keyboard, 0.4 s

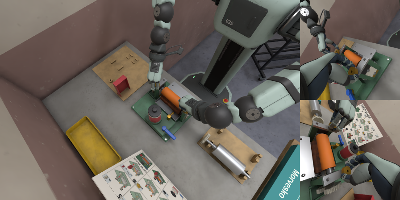R 4 564 342, -1 100 0, -25 0 -97, 19, tips 14 23 104, 20 55 105, 5 55 105, -9 35 49. L 123 565 221, -1 100 0, 55 1 -84, 19, tips 12 -22 104, 20 -52 105, 5 -55 105, -8 -35 48. Base. Camera 715, -4 90 43, 100 5 0

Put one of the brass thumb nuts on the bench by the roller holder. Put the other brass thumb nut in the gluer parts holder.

R> d1 f1 q48 x15 middle 0 -1 0 ring 0 1 -2 L> a1 q48 x15 ring 0 -1 -1
